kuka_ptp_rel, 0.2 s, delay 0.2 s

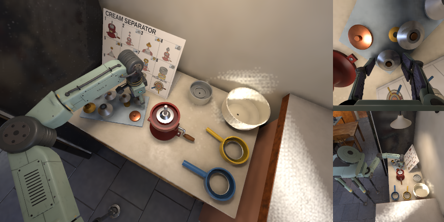R joints -74 97 89 87 -97 -91 12, 719 284 42, 0 0 -100, 42 91 0, 68. Torso joints 570. Base. Camera 473 -26 690, 38 23 -90, 58 -81 4

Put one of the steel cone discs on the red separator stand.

GRIP(50.5)
